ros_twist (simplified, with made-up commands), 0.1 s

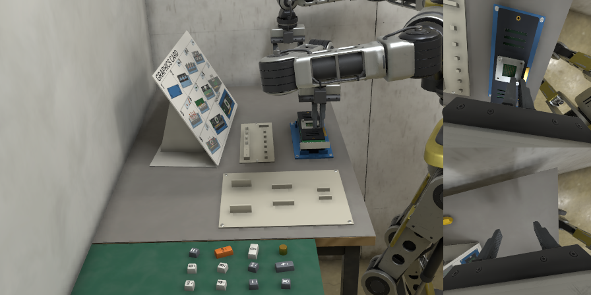R 560 -215 121, 0 0 -100, -88 -48 0, 67. L 328 86 65, 0 0 -100, -90 -45 0, 7. Base. Camera -186 1391 722, 48 -75 -46, -86 -51 -7

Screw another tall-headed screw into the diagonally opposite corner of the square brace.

right_twist: {linear: {x: 0.000, y: 0.000, z: 0.000}, angular: {x: 0.00, y: 0.00, z: 0.00}}
right_gripper: {position: 0.067}
left_twist: {linear: {x: -0.001, y: -0.003, z: -0.003}, angular: {x: 0.00, y: 0.00, z: -2.08}}
left_gripper: {position: 0.000}
cmd_vel: {linear: {x: 0.000, y: 0.000}, angular: {z: 0.00}}
